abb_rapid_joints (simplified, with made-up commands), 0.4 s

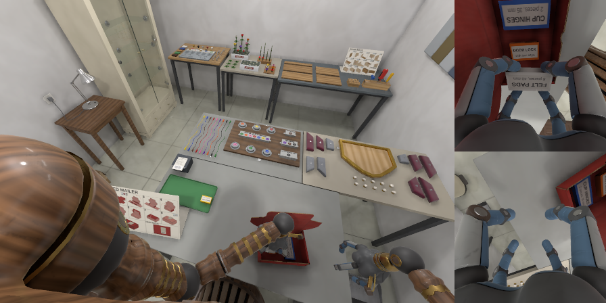R joints 100 60 -125 107 55 -65 -8, 422 -452 178, 4 13 -99, 86 49 10, 90, tips 0 -55 179, 54 0 178, 0 55 179, -54 0 179. L joints 59 -6 -100 93 -5 -94 101, 398 -100 129, -2 0 -100, -50 -87 1, 66, tips 0 43 178, 43 2 178, -2 -43 177, -44 -2 178. Torso joints 711. Base. Camera 106 23 1132, 60 24 -76, 36 -93 0
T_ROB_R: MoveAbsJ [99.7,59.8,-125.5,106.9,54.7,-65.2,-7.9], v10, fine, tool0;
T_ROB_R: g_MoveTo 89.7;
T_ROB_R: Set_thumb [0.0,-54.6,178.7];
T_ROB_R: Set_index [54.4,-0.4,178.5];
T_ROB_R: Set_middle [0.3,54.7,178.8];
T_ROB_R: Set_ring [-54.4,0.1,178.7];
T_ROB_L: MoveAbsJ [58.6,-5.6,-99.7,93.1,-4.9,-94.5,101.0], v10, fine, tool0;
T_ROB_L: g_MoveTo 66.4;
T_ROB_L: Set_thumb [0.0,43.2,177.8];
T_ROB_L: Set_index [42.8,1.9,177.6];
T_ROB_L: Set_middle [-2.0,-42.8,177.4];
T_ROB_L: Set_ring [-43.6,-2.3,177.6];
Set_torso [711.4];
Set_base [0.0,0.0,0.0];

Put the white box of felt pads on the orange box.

T_ROB_R: MoveAbsJ [99.7,59.8,-125.4,107.1,54.6,-65.4,-7.6], v10, fine, tool0;
T_ROB_R: g_MoveTo 89.8;
T_ROB_R: Set_thumb [0.0,-54.7,178.7];
T_ROB_R: Set_index [54.7,-0.4,178.5];
T_ROB_R: Set_middle [0.3,54.8,178.7];
T_ROB_R: Set_ring [-54.5,0.1,178.7];
T_ROB_L: MoveAbsJ [70.3,-14.4,-104.1,88.0,-13.7,-91.6,96.0], v150, fine, tool0;
T_ROB_L: g_MoveTo 50.9;
T_ROB_L: Set_thumb [0.0,36.0,175.2];
T_ROB_L: Set_index [34.5,-8.2,175.0];
T_ROB_L: Set_middle [7.5,-33.5,174.4];
T_ROB_L: Set_ring [-34.5,8.3,174.2];
Set_base [-0.1,-0.2,0.0];
